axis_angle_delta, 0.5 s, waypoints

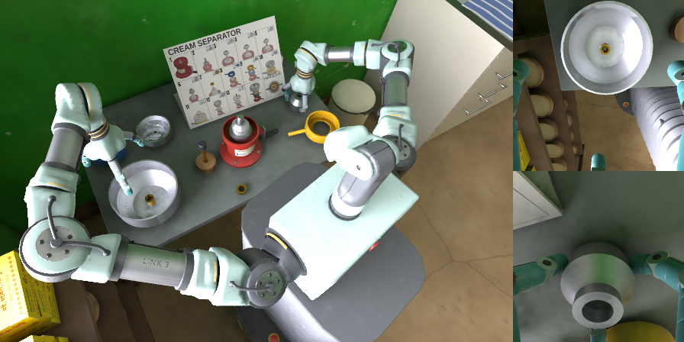R 494 -405 22, 0 0 -100, -86 -50 0, 66, tips 0 -42 144, 35 21 142, -35 20 141. L 492 296 302, 0 0 -100, 27 -96 0, 142, tips 0 82 147, 72 -41 147, -71 -41 147. Base. Camera -47 325 1055, 35 -33 -88, -65 -76 3

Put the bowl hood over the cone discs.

right position: -0.2 4.9 6.0; rotation: 0.90 0.43 0.04 0.4; gripper: 4.8; thumb: 0.0 1.6 -0.2; index: -2.1 -1.3 -0.9; middle: 1.9 -1.0 -0.4
left position: 0.1 0.0 -0.1; rotation: -0.06 -0.14 -0.99 0.4; thumb: 0.0 0.0 0.0; index: 0.0 0.0 0.0; middle: 0.0 0.0 0.0
base: 0.0 0.0 0.1
